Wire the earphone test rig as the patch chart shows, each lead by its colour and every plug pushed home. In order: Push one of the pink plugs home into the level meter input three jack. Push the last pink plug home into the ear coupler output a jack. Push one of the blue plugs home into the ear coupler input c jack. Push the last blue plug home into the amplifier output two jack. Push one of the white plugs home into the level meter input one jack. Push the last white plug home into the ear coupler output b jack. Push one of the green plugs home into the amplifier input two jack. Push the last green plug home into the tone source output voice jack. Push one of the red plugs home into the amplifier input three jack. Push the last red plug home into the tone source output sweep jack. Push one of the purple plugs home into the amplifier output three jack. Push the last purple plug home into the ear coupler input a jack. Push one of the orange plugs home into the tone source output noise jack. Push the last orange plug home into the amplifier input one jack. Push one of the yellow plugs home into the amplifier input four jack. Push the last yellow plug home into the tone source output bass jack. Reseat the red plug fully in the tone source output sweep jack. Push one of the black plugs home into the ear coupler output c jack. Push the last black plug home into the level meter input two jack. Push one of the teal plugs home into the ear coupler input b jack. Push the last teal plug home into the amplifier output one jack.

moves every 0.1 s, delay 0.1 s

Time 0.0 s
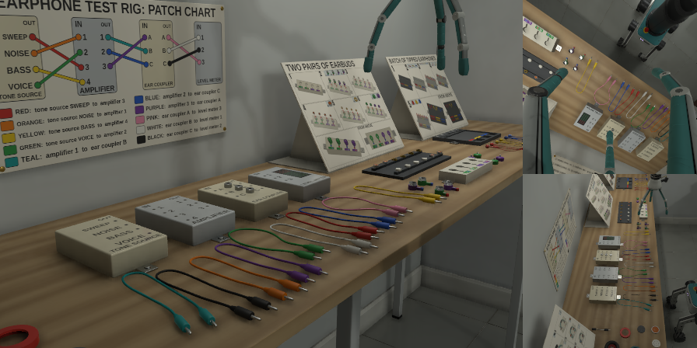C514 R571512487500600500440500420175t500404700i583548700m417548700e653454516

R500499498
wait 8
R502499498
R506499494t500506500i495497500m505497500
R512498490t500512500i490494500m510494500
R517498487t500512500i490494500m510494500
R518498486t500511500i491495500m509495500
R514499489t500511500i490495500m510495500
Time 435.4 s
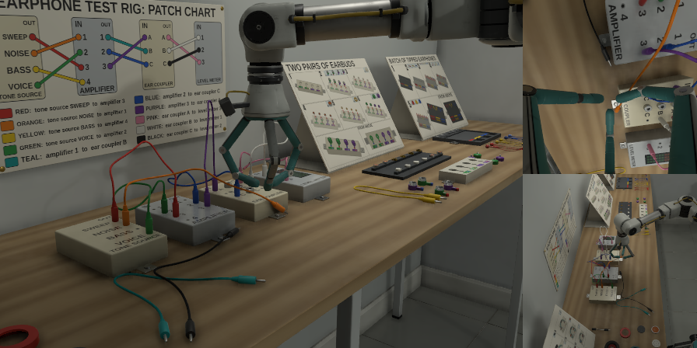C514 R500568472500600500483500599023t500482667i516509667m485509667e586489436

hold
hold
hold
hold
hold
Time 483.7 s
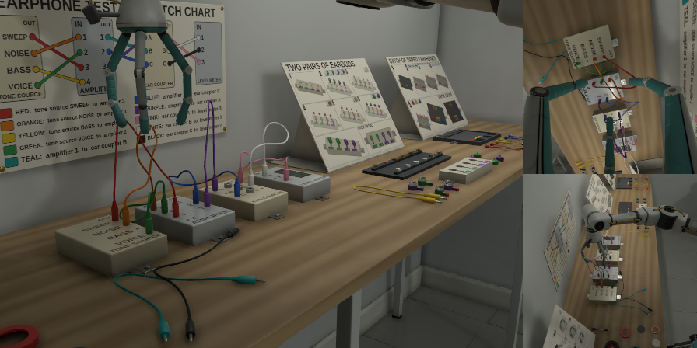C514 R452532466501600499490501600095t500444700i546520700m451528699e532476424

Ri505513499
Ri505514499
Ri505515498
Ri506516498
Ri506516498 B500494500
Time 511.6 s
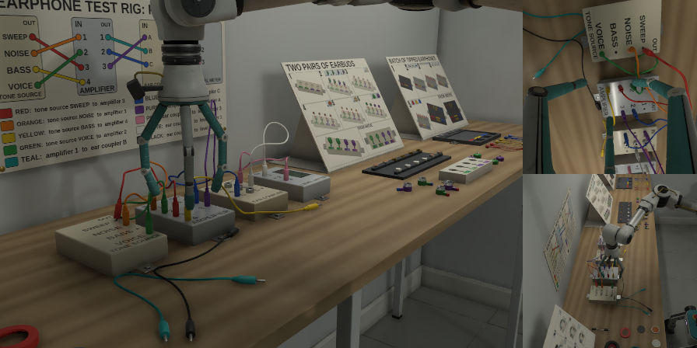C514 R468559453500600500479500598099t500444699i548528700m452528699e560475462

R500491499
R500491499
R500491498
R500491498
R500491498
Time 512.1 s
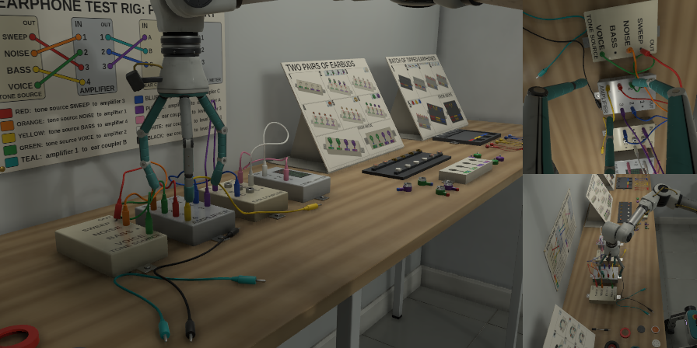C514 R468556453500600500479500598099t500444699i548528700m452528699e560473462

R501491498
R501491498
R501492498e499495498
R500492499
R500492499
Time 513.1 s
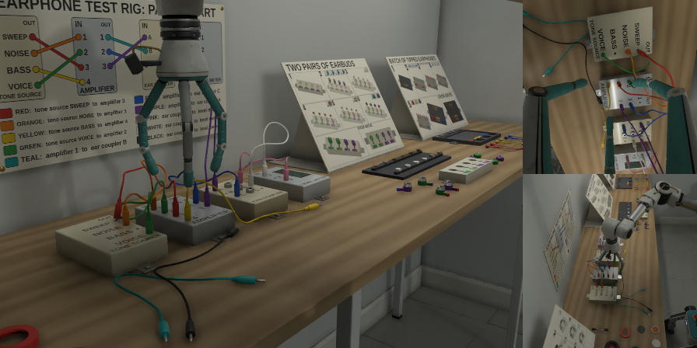C514 R468550453500600500479500598099t500444699i548528700m452528699e560470461

R501492499
hold
hold
R500498498
hold
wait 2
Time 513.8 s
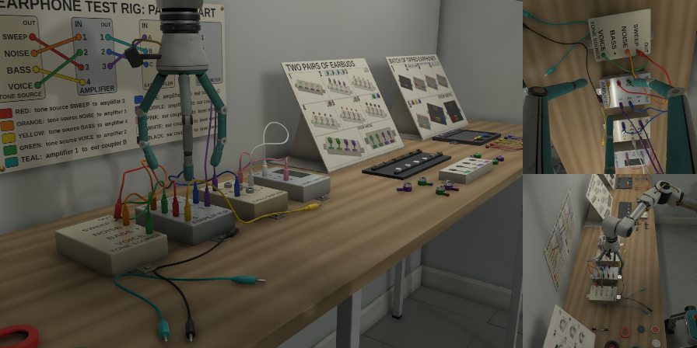C514 R468548453500600500479500598099t500444699i548528700m452528699e561469461

R501494499t500503500i498499500m503499500
R501488499t500509500i493496500m507496500
R501476499t500513500i490494500m510494500
R501467499500499500500t500512494i490494497m510494494
R502463501500497499500t500512481i490494484m510494483
R505464503500494499500t500512470i490494474m510494472e501486496
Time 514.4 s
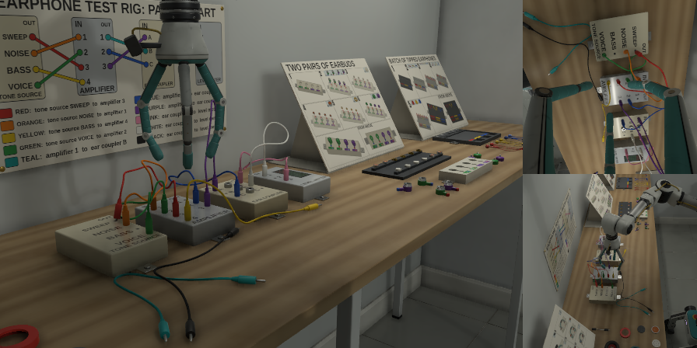C514 R469543453500600500479500598074t500457698i538522699m462522698e561467461

R509475506500489498500t500511477i491494474m510495476e503491499
R513487510499484498500t500511488i491495484m509495486e507496504
R517500513499480497500t500510498i491495494m509495496e510505509
R520509516499477497500t500505499i492496498m505497499e512510512
R521515516499476497500t500505500m504497500
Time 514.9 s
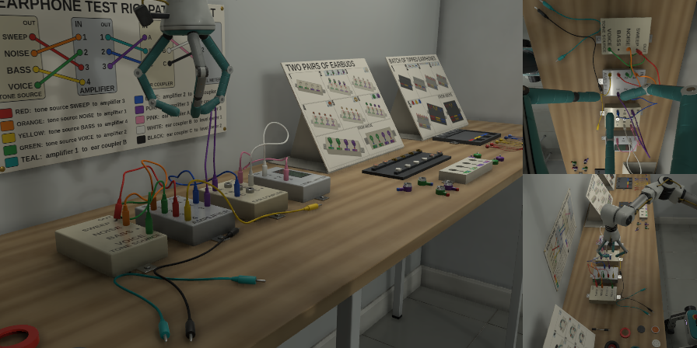C514 R472534456502600500465501594035t500477667i521512668m479512668e563463461

R521516517499475497500t500502499i498499499m502498499
R521516517499475496500t500508496i492495495m509495495
R521516517499474496500t500501499i498499499m502499499
R521517516499474496500t500506498i493496497m507496497
R522517517499474497500t500497503i503502503m497502503
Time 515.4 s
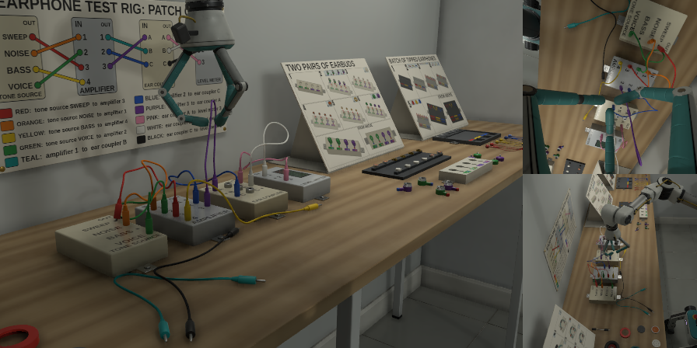C514 R481541464507600499433505574017t500484665i513507665m487507665e570469467

R522516517499475497500e513511510
R522517517499475497500e511510509
R521517516499475496500
R521517517499475496500
R522517517499475496500
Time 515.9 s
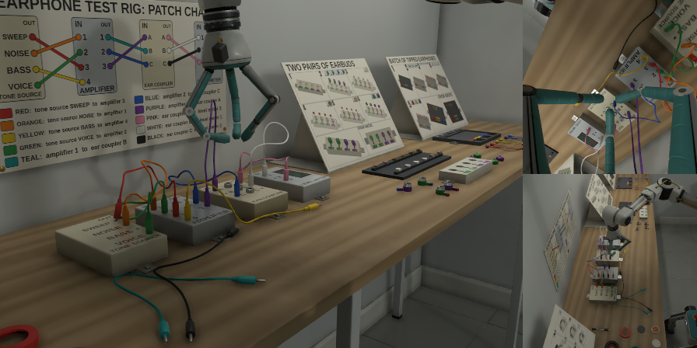C514 R489547470510599501414509550022t500482668i515509667m485509667e574472470

R522517517499474497500
R522517517499474497500
R521517516499474497500
R521517516499475496500e514510507
R521516516499475496500e513507506
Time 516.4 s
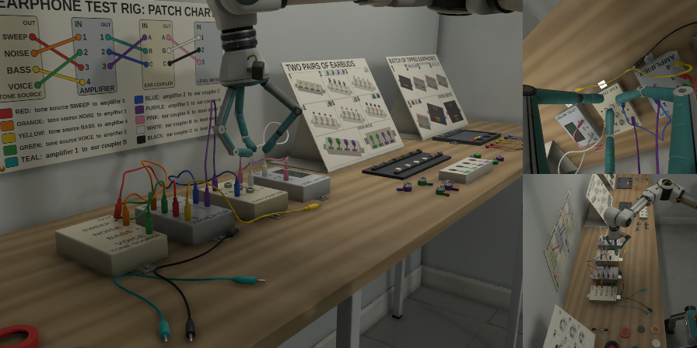C514 R499555478515599504402514514022t500482668i515509667m485509667e581477474

R522516516499475496500
R522516516499474497500
R522517516499474497500
R522517517499475497500
R522517516499475496500
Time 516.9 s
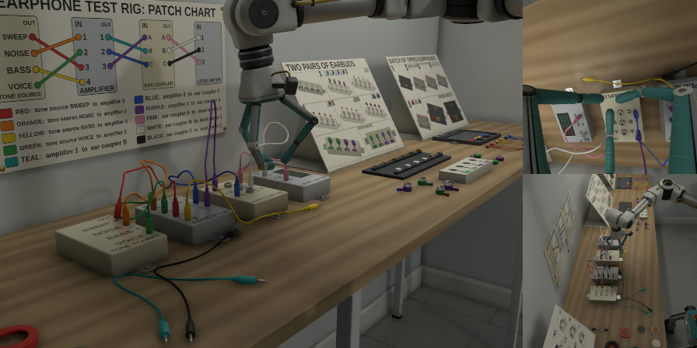C514 R506561485517598507403518482022t500482668i515509667m485509667e586480477

R522516516499475496500
R520515515499477497500
R518513513499480497500
R514510510499484498500
R509507506500489499500
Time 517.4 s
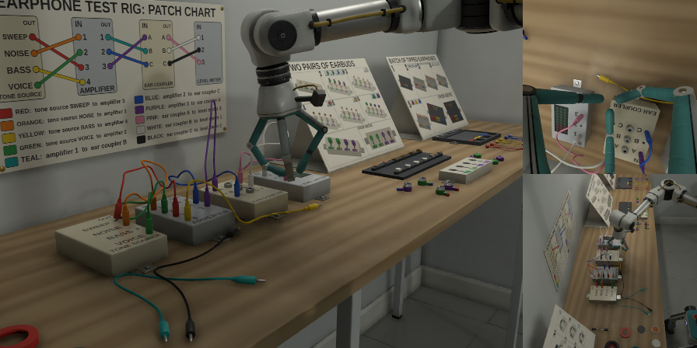C514 R515568492518598511415521452022t500482668i515509667m485509667e593483479

R505503503500493499500
hold
hold
hold
hold
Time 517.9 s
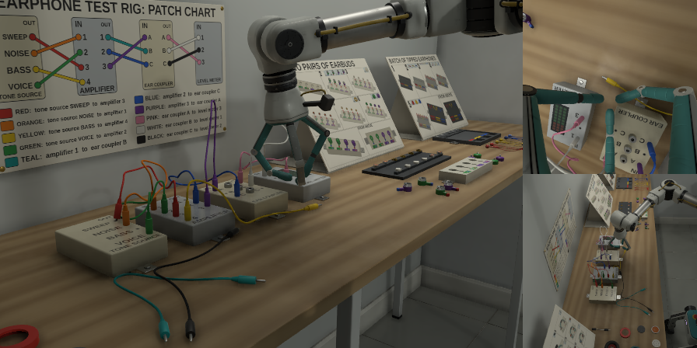C514 R517570494519597513421522443022t500482668i515509667m485509667e595485480

R502501498500502500500e501499500
R504505498500503500500
R508511498500506501500
R511517497501508500500
R514522497501510500500
R514524496500511500500
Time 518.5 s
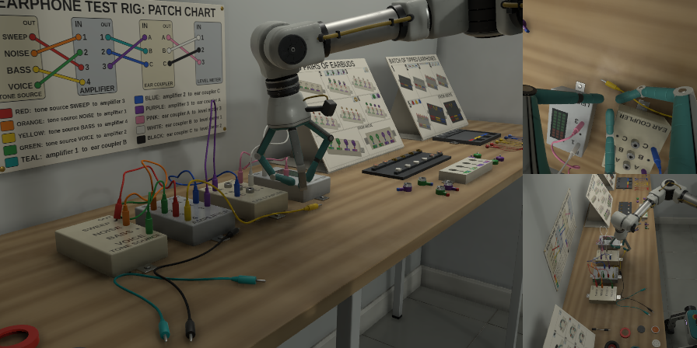C514 R520574494519597512417522449022t500482668i515509667m485509667e597486480

R512524497500510500500
R510522498500508500500
R506517498
R503513498
R501509498
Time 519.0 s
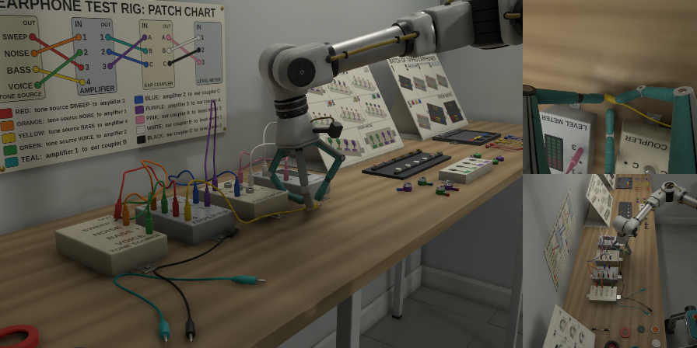C514 R523583493520597510412523458022t500482668i515509667m485509667e598490481

hold
R500504498
hold
Rt500501500
R500503498500500500500t500502501
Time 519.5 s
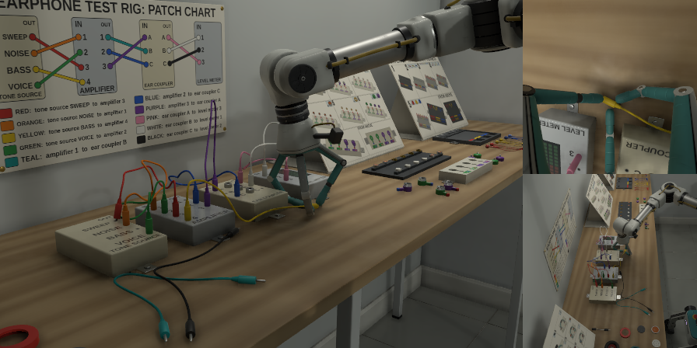C514 R524584493520597510412522459023t500481667i515509667m485509667e598491481

hold
hold
Rt500501501i500500501m500500501
Rt500501500i496498500m504497500
Rt500501500
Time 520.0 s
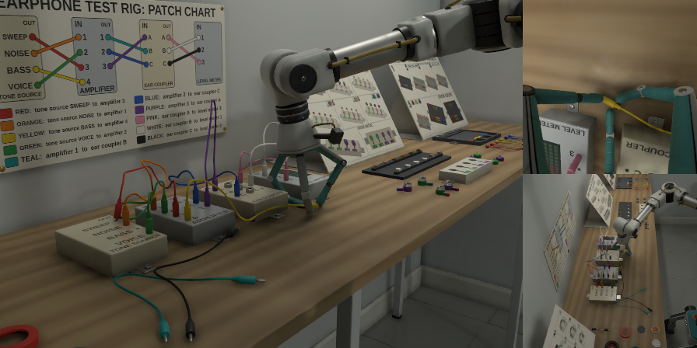C514 R524584493520597510412522459023t500481668i515509667m485509667e598491481

Rt500501500i496498500m504498500
Rt500501500i501501500m504498500
Rt500501499i499500500m502500500
Rt500505497i495498498m505498497
Rt500506497i494497498m506497497
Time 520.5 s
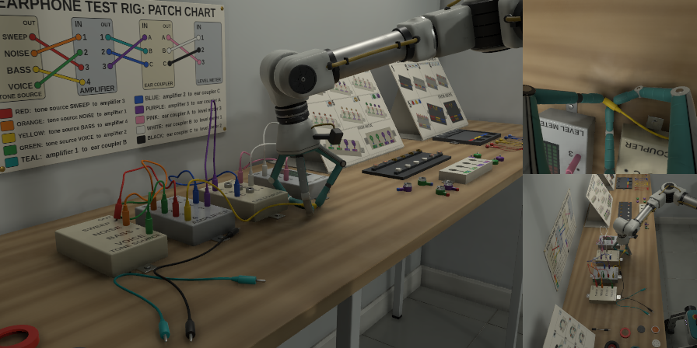C514 R523585493520598510412522459016t500481667i512507666m490505667e598491481

Ri494497498
Rt500505498i494497497m506497497
Rt500505498i493496497m507496497
Rt500506498i492496497m508496496
hold
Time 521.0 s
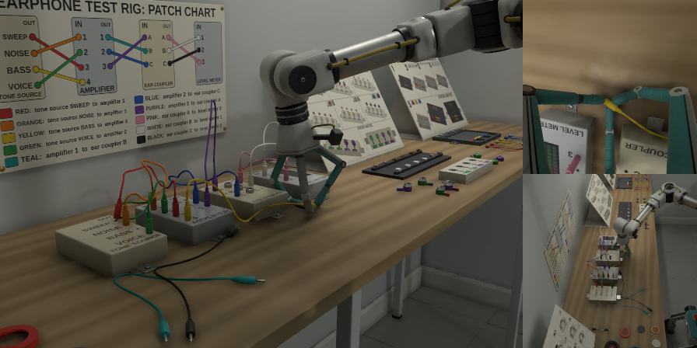C514 R523585493520598510412522459012t500484665i510506665m491505666e598491481

hold
R501499499t500507497i490495495m510495495
R501497499m511494494
R501492497500501500500t500508497i489495494e501495500
R500486494500502501500e503492500
R500478488501505503500
R499473480502508504500t500504498i489495494m512495493
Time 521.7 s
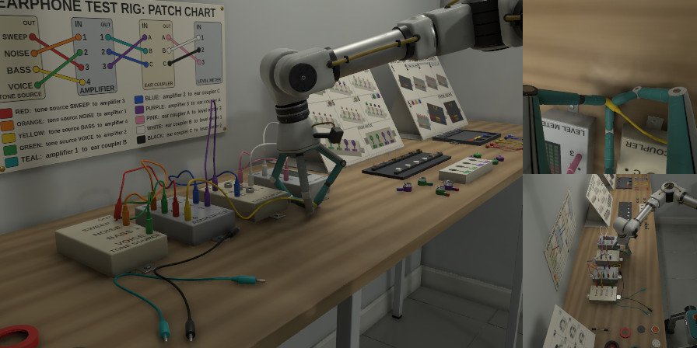C514 R524583492520598510411522459009t500487664i510505665m492503666e599490481

R498468470504512506500
R497466461505516508500
R496465455505519510500i489496494m512496493
R495466452505521511500e511486500
R491469455505522511500e504486499
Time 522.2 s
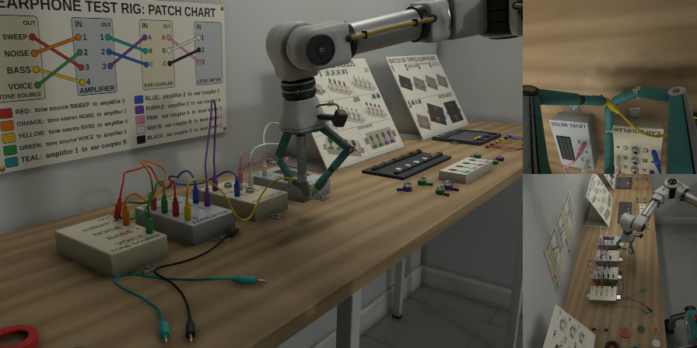C514 R522572481513598512404516475009t500487664i509505665m492503665e603485481

R487472458505522511500i488496494
R482477462505522511500
R478481466505522511500t500504499m513496493
R476484468505522511500
R474485470505522511500m513497493
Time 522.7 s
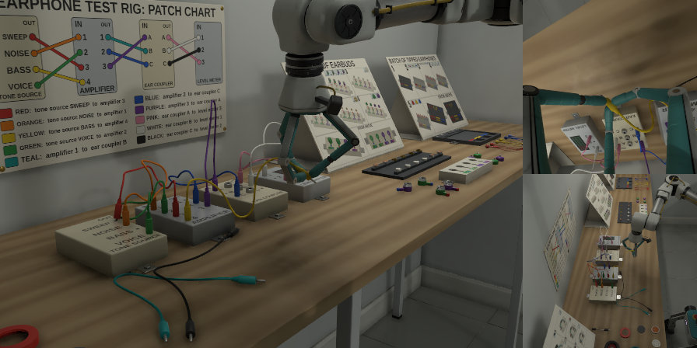C514 R515561465501598518400500508008t500487665i509505665m492503666e600479480

R474485471506522511500
R474486471506522511500e473493493
R473486470506522512500i488497493e471490491
R473486470506522512500e470490490
R473486471506522512500m513497492
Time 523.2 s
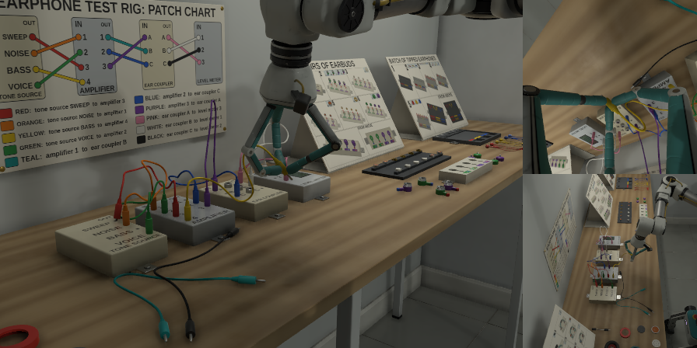C514 R506557456494597525407485534008t500487665i509505665m492504666e591477478

R473486471506522512500i488497494
R472486472506522512500t500503499
R470487473505522512500
R465488477506522511500m514497492
R460491481506522511500
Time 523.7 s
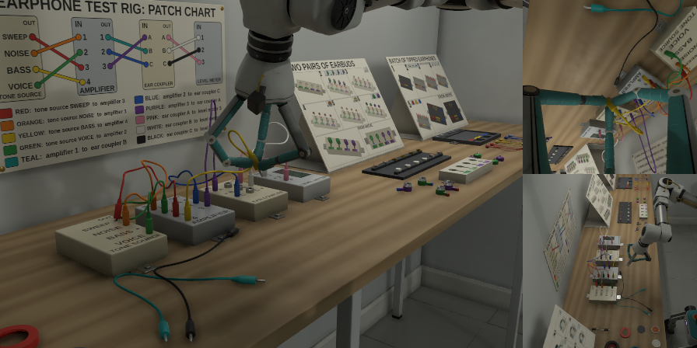C514 R493551445488592537427467560008t500487665i509505665m492504665e574474471

R453494486506522511500
R447496491506521512500e453502470
R443497495506521512500e453503467
R441498496506521512500t500502499
R440499497506521512500
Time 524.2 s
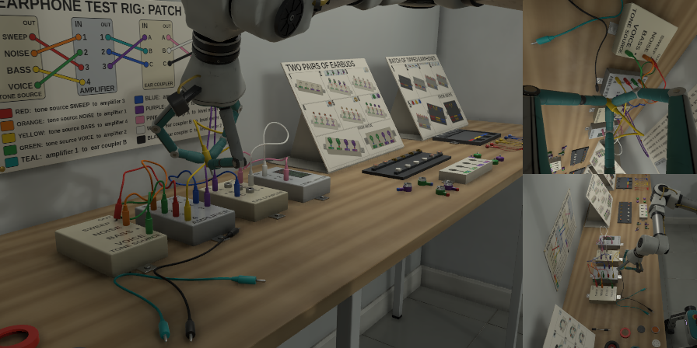C514 R476549441487588546451454574008t500488665i509505665m492504665e559474461

R442500498506520511500i487497493
R447505499506518510500m515497491
R456511500505515509500
R467521501504511507500e475519473
R478528504503507505500e483520482
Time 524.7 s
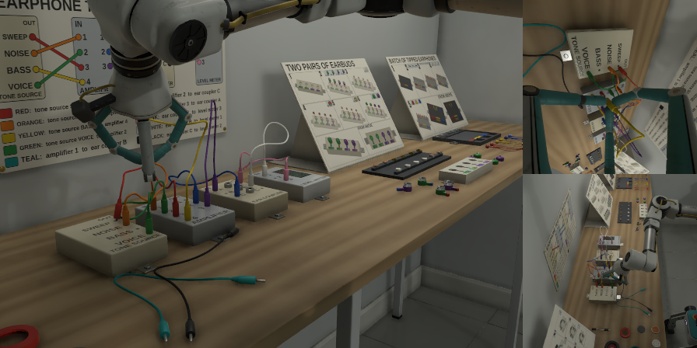C514 R452551442490582556480443580008t500487665i509505665m492504665e539480444

R489534506502504503500e490521491
R497537507e496522499
R502533507
R504527507t500502500
R504518505
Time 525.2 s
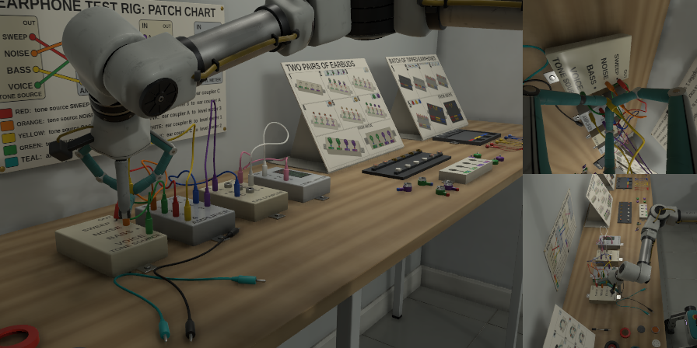C514 R449564445490581558486441580008t500487665i509505665m492504665e537487442

R504511504t500508496i488493495m513493494
Rt500509495
Ri488493494
hold
Ri487493493
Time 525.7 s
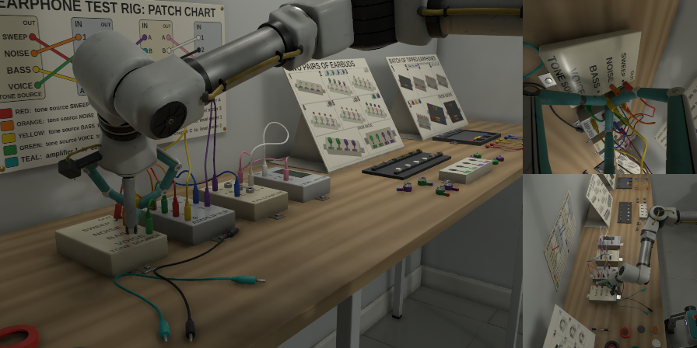C514 R450568446490581558486441579008t500488665i509504666m492503666e538489443

hold
hold
R500501499
R501503498
R501506498501500501500
R501508497
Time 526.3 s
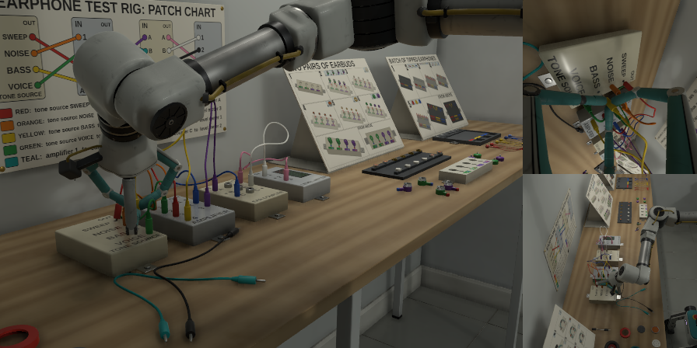C514 R450568446490581558486441580008t500488665i509504666m492503666e538489443

R501508498
R501508497
R501506497
R501506496
R500507496
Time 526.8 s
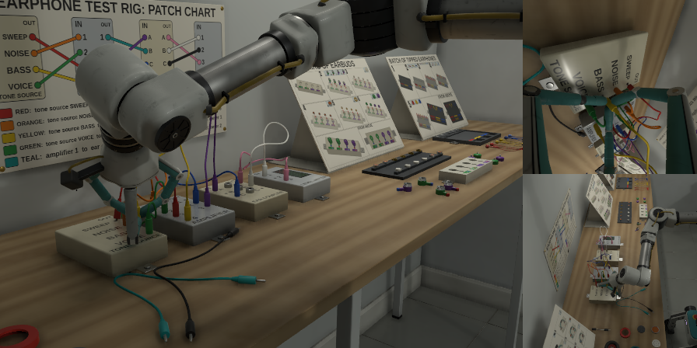C514 R450571446489580559487440579008t500488665i509504665m492503666e538491443

R500508496
R500508497
R500506498
hold
R501504499
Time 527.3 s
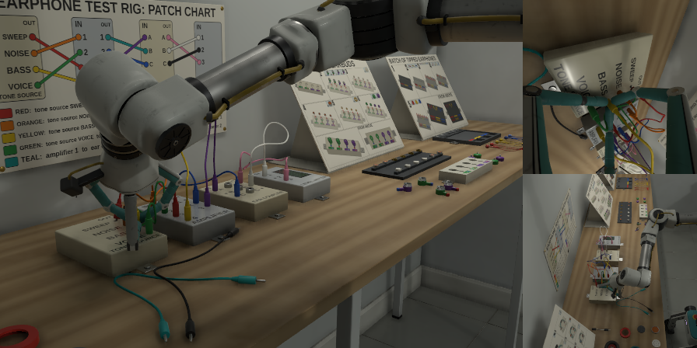C514 R450573445489580559487440579006t500490664i509504665m492504666e537493443

hold
hold
R500503499i487494494m514493493
R500502499t500505498i490495495m511495494
R500501499t500500501i497499499m503499498
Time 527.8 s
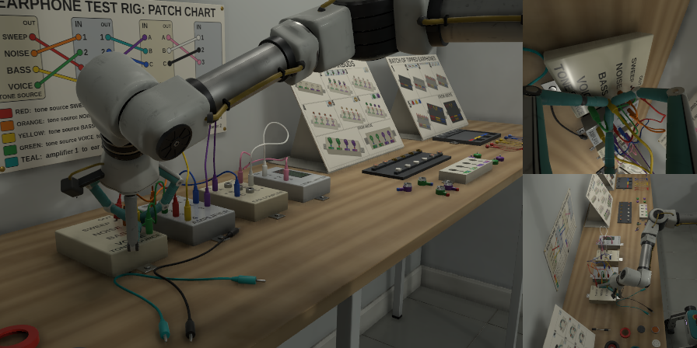C514 R450573445489580559487440579006t500490664i509504665m492504666e537493443

R500499499t500495503i503503502m496503501
R501497499497500499500t500494503i505504502m494504502
R501495498494500498500t500493503i505504502m494504502e504495504
R501491497487500497500t500494503i503502501m495503501e507493508
R501489496483500497500m499500500
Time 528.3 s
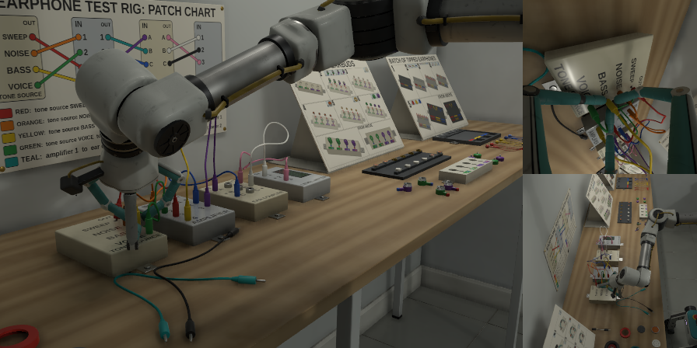C514 R450573445490582557486443581018t500485666i514508667m487508667e538492444

R500489496482500497500
R501490497484500497500t500501500
Rt500502499
hold
hold
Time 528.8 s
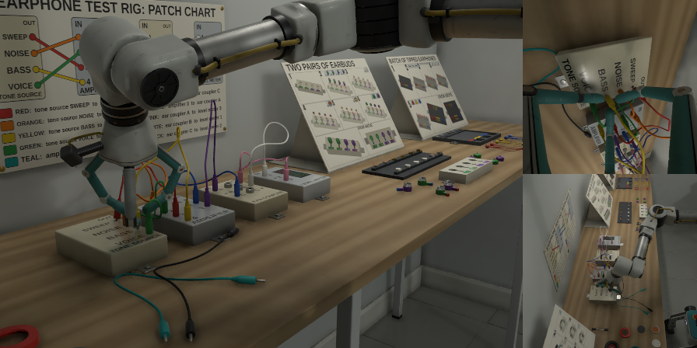C514 R450570443493592538484461591021t500483668i515509668m485509668e541490447

R500499498499500500500
R500499499
Rm501499500
Rt500503500i497498500m503498500
Rt500505500i495497500m504497500
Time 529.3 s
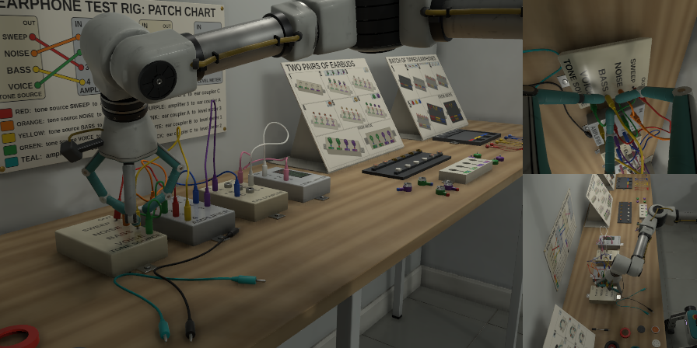C514 R450570443494593536484463592020t500483668i515509668m486508668e541490447

Rt500505500m505497500
Rt500505500i495497500m505497500
Rt500503498i496498498m504498498
Rt500508495i489494493m510494493
Rt500509494i488493492m512493492
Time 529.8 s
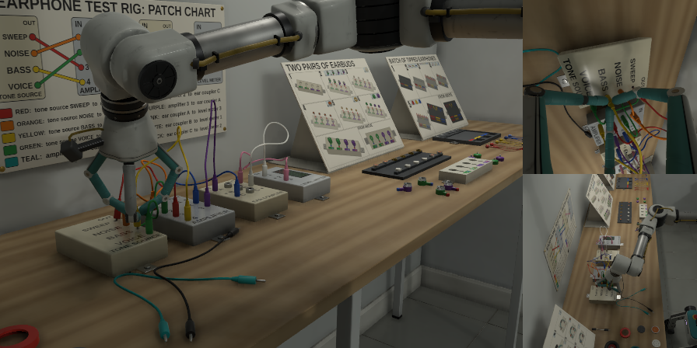C514 R450570443494593536484463592007t500491666i509505668m491505668e541490447

Rt500509495i487493492m513493492
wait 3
R501500498i488493493m512494493
R501501498
R501504498
R500507498
R500510497
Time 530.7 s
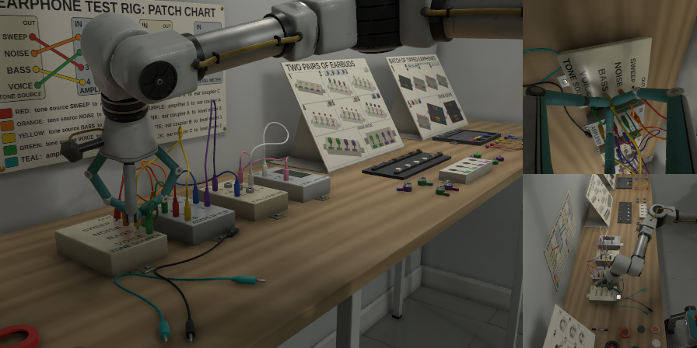C514 R450570443493593536484463592005t500493665i509505667m491505667e541491447

R500513497
R501513498
R501514498
Rt500507497i486491492m514490493
R501512499t500507497i484490492m516490492
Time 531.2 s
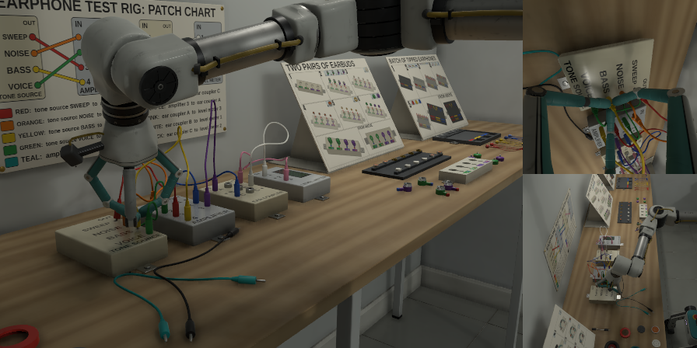C514 R450572442493593537484463591005t500495663i509506666m491507666e541492447

Rt500507497i483489491m517489491
hold
Ri484490491m516489491
hold
Rt500506498i485490491
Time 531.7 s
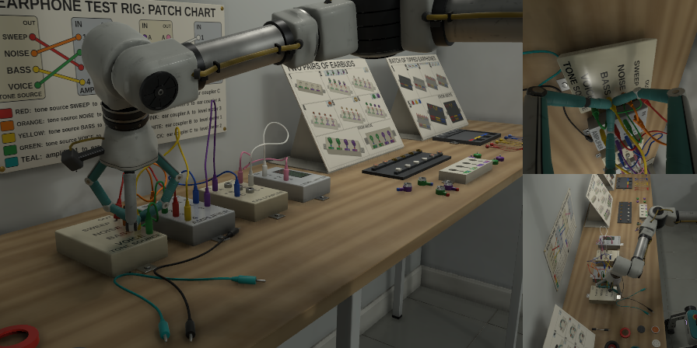C514 R450573442493593536484463592004t500496662i509506666m491507666e541493447

R501505498t500498509i492495504m508494504
R501503498t500473528i515507523m486507523
R501502499t500452535i530516529m470516529
R500498501t500458524i538522523m462522523
R501502500t500453517i529518511m472516511
R501505498t500452511i513508503m488506503
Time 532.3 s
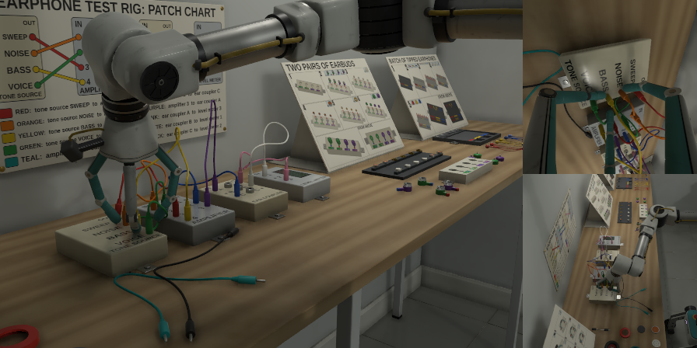C514 R450569443492593537485463591065t500482690i543524698m457525698e541491447

R501503497t500451508i502502500e500498500
R502500495498499499500t500448506i498499500
R501499495493499498500t500447504m500501500
R501499497486499497500
R500500499481500495500m501500500
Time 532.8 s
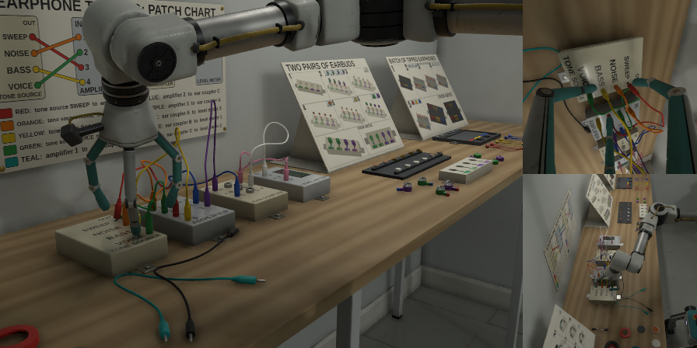C514 R450565443493594534484465592089t500460697i549528700m451528700e542488448

R500499500478500495500
R500497501478500495500t500484499
R500493503481500497500t500497500
R501491502486500498500t500515501
Rt500519502
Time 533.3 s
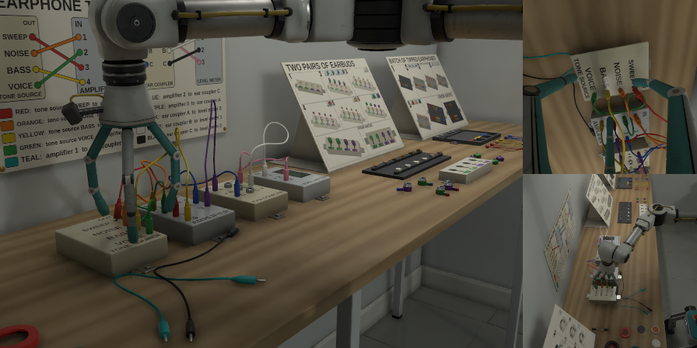C514 R450564442499600507483493598113t500424698i548528700m452528700e543490449

Rt500516501
hold
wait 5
R501500499
hold
hold
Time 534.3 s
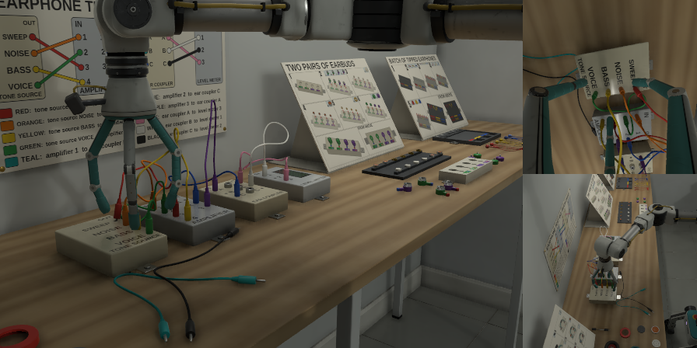C514 R450563442500600500483500598099t500444700i548528700m452528700e543491450

R500499499
R500497498
R500495498
R500492498
R501491499
R501491499
